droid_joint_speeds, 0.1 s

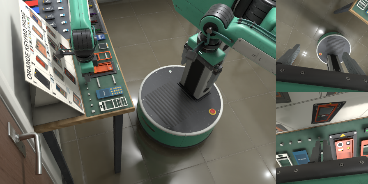R joints 85 24 -97 87 -94 80 -95, 629 -71 34, 1 1 -100, -36 -93 -1, 6. L joints 105 65 -84 133 109 -100 70, 399 270 251, 0 0 -100, 0 -100 0, 110. Torso joints 580. Base. Camera 928 568 893, -40 -43 -81, -79 61 7

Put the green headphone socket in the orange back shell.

[0.01, 0.28, -0.03, 0.70, -0.10, 0.01, 0.42, 0.93, 0.00, 0.00, 0.00, 0.00, 0.00, 0.00, -0.01, 0.00, 0.000, 0.000, 0.000, 0.00]
